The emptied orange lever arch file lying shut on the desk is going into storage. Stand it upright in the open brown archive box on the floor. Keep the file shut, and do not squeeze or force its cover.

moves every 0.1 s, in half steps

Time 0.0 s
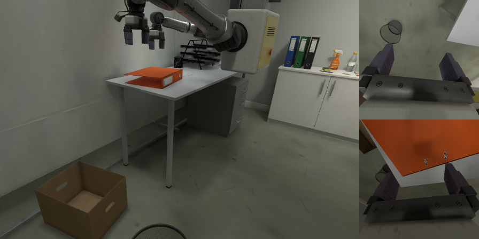C524 R461539614500600500555500583094e536508644 L449524506500600500555500584094e484477432

hold
B500500495
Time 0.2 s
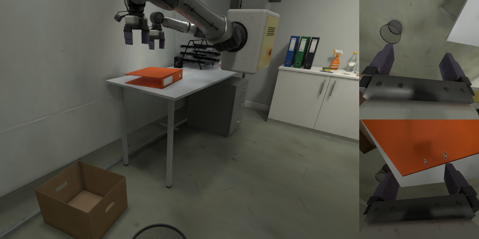C524 R461539614500600500555500583094e536508644 L449524506500600500555500583094e484477432

B500498482
B500497466
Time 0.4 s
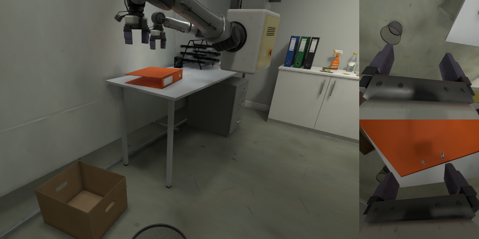C524 R464539618500600500558500581094e538508646 L448524510500600500558500582094e482477434

B500495451
B500494440
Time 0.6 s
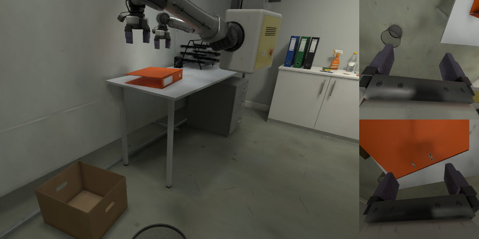C524 R472539630500600500565500576094e547508650 L448524523500600500564500577094e476477443

B501494434
B501494433
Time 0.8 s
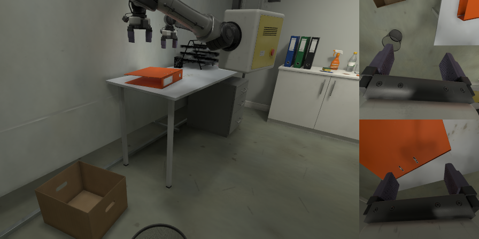C524 R483539643500600500572500569094e559508655 L448524539500600500572500569094e467477456

B501494439
B501496449
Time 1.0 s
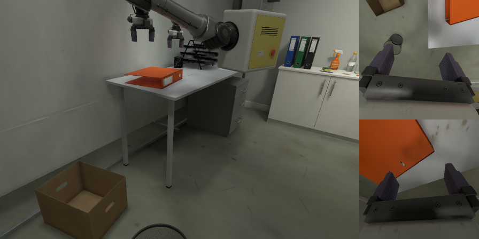C524 R494539653500600500578500562094e571508658 L449524553500600500578500563094e461477470

B501497462
B501498478
